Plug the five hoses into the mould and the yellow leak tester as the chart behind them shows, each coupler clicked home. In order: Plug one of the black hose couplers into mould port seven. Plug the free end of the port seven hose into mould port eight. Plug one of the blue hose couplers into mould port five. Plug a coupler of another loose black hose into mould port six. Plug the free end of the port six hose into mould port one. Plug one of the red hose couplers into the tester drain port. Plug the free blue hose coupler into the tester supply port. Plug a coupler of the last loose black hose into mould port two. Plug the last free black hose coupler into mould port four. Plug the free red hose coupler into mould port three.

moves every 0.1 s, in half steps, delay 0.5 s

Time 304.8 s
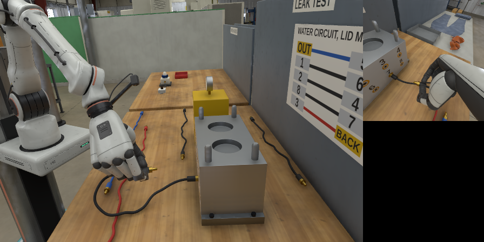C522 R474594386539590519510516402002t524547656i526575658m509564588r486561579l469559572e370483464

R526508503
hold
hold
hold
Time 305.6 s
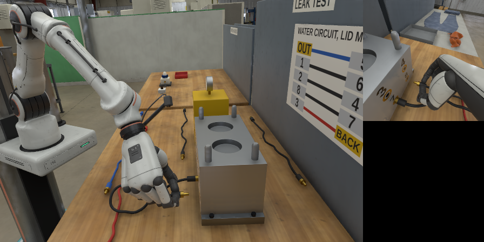C522 R492605378544589512499514401002t524547656i526575658m509564588r486561579l469559572e386493455

hold
Rt503518491i504482488
R501498502t502514494i503486492m500501498r499502498l500501499
R508498498501502502500t501511495i502488493m500500499
R514496496500504504500i502488493r499501499
R514496498t502513494i502487492m500499501l501499501
R514494498499502503500t502514494i503486492r500499501
R514498498i502486491m500500501
R513498499t502515494
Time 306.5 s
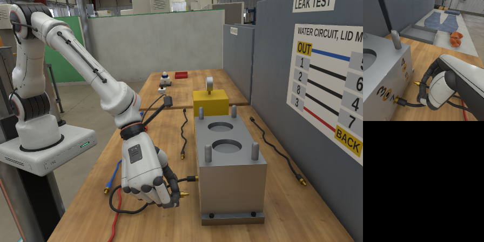C522 R492605378544589512499514401002t524547656i528575659m509565587r486562579l469560571e387493455

Rt502516493i501485490
hold
hold
hold
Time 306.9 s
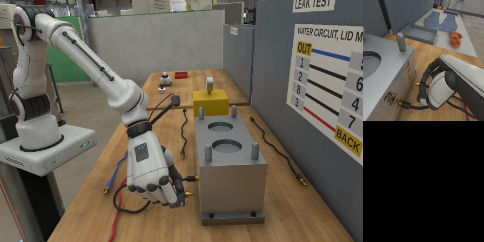C522 R496604377542590511496514401002t524547656i529575659m509564588r485561579l469559572e390496454

Rt504512495i496489493
hold
Rt505512494
hold
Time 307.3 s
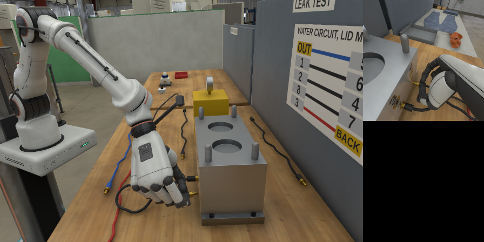C522 R497604377542590511496514401002t523547656i533575659m509564588r486561579l469559572e391496454

hold
hold
hold
hold
